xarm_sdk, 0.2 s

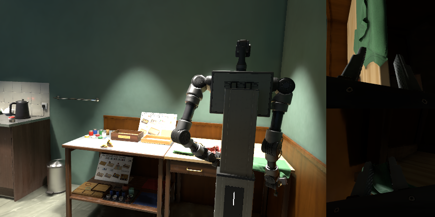R 323 -364 724, 86 -48 -19, 41 85 -34, 28. L 274 52 825, 71 -60 -37, -28 24 -93, 49. Base. Camera -1485 81 1423, 96 26 -12, 27 -96 3
right.set_servo_cartesian([322.9, -364.3, 723.9, -119.0, 67.5, -146.5])
right.set_gripper_position(213)
left.set_servo_cartesian([274.5, 52.2, 824.9, -111.8, -0.1, -130.3])
left.set_gripper_position(381)
base.move(0.0, 0.0, 0.0)

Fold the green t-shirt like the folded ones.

right.set_servo_cartesian([322.0, -365.2, 723.9, -119.0, 67.5, -146.3])
right.set_gripper_position(135)
left.set_servo_cartesian([274.4, 52.1, 825.0, -111.8, -0.1, -130.3])
base.move(0.2, 0.0, 0.0)
